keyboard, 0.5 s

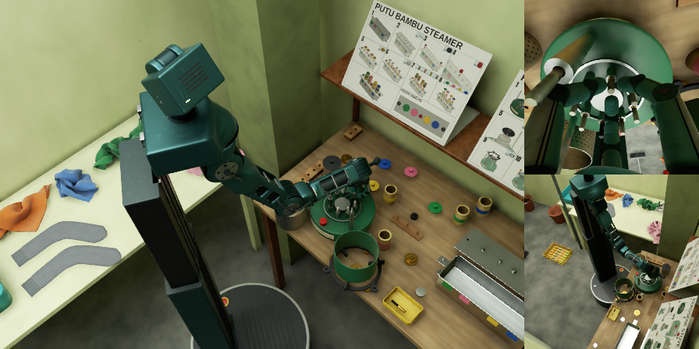R 171 1528 1063, 0 100 0, 0 0 -100, 17, tips 0 -16 152, 15 9 152, -15 8 152. Base. Camera 1648, -8 79 61, 99 11 0

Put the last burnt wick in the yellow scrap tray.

> a72 r20 s26 q24 z7 thumb 0 0 1
